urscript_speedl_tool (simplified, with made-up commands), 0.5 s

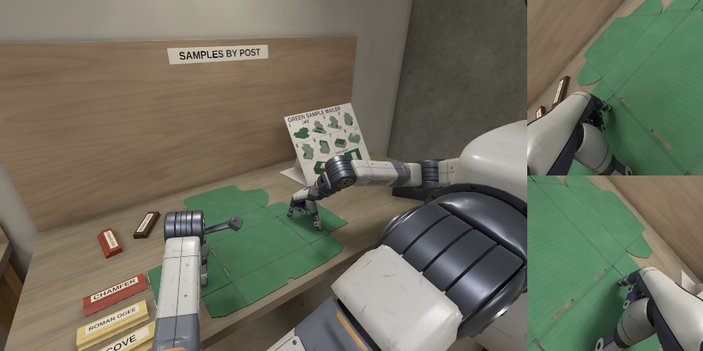R 106 496 695, 0 100 0, -73 0 69, 73, tips 17 -14 123, 16 105 124, 6 44 74, -10 40 66, -22 39 59. L -183 496 517, -1 100 1, 29 1 -96, 74, tips 13 15 122, 14 -104 124, 6 -44 74, -10 -40 67, -21 -39 60. Base. Camera 508, -2 43 90, 100 5 0

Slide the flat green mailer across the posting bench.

right: speedl(in_tool([-0.101, 0.050, -0.001, 0.00, 0.00, 0.00]), a=5)
right: rq_move(70)
right: set_thumb([-0.001, 0.004, 0.001])
right: set_index([0.000, 0.000, 0.000])
right: set_middle([0.000, 0.000, 0.000])
right: set_ring([0.000, 0.000, 0.000])
right: set_little([0.000, 0.000, 0.000])
left: speedl(in_tool([0.063, -0.093, 0.000, 0.00, 0.00, 0.00]), a=5)
left: rq_move(100)
left: set_thumb([0.003, -0.004, 0.000])
left: set_index([0.003, -0.002, -0.002])
left: set_middle([0.000, 0.000, 0.000])
left: set_ring([0.000, 0.000, 0.000])
left: set_little([0.000, 0.000, 0.000])
set_base([0.000, 0.000, 0.000])
